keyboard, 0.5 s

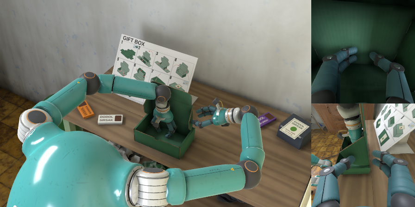R 172 1116 1214, -77 47 43, 49 1 87, 41, tips 0 -28 145, 12 30 147, -12 30 147. L 35 1252 1270, 4 100 6, -87 1 49, 29, tips 0 24 145, 12 -21 146, -12 -23 147. Base. Camera 2032, 0 65 76, 100 0 0

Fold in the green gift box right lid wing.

R> a33 w26 z6 thumb 0 -1 0 L> z5 index 0 -3 0
